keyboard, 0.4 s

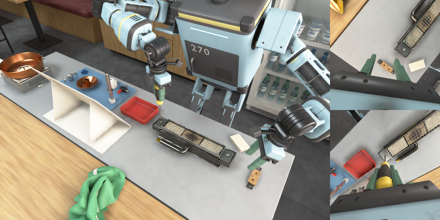R -30 599 755, 1 100 0, 53 -1 -85, 29. L 280 649 473, -37 93 6, 15 -1 99, 51. Base. Camera 802, -1 67 74, 100 1 0

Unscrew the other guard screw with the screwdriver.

R> f2 e44 x29
